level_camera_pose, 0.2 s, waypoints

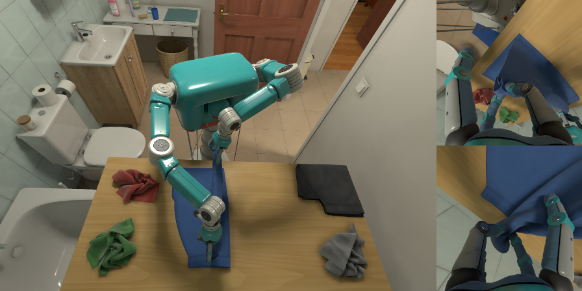R 7 921 157, -2 94 -34, 100 1 -4, 0, tips 0 -11 120, 75 0 122, 0 2 123, -75 0 122. L 31 808 531, -18 98 0, 98 18 -2, 0, tips 0 -1 120, 75 0 122, 0 -14 121, -75 0 122. Base. Camera 1881, 4 82 57, 100 -4 0
R502730289498594466600501496000t500500500i500500500m500500500r500500500 L508702383482598500598518498000t500500500i500500500m500500500r500500500 B500500500

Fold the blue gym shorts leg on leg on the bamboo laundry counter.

R496736289498594466600501496000t500530474m500460446 L501709383478598500598522498000t500474473m500540459r501500500 B501500500
